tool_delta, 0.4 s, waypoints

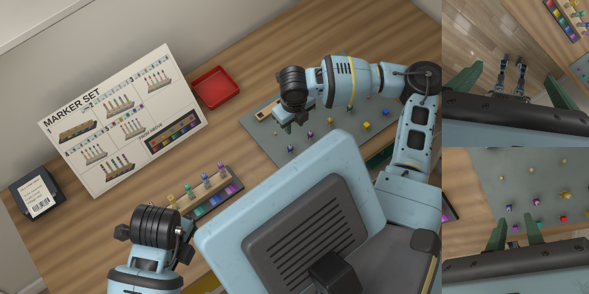R 31 1345 756, -1 100 0, 83 0 56, 32. L -221 1058 301, 0 100 0, 44 0 90, 110. Base. Camera 1481, -11 88 46, 99 13 0

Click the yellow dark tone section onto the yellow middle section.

R491632555499500500500 L500500500
